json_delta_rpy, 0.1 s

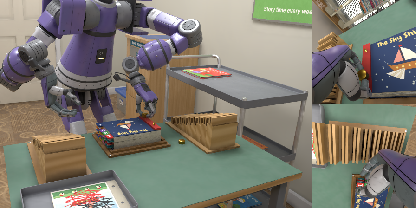R 365 -309 181, 64 65 -42, -30 -30 -91, 28, tips 15 26 125, 21 68 126, 4 69 125, -12 69 121. L 356 10 76, 1 0 -100, -99 -12 -1, 13, tips 17 -27 108, 18 -65 108, 7 -45 63, -10 -43 55. Base. Camera 1293 -787 538, -70 64 -31, 66 75 4

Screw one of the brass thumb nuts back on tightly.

{"left": {"rotation": {"roll": -0.1, "pitch": -0.1, "yaw": 11.5}, "grip": 0.18, "thumb": {"thumb_x": -0.1, "thumb_y": 2.1, "thumb_z": 0.1}, "index": {"index_x": 0.0, "index_y": -1.5, "index_z": 0.0}}}
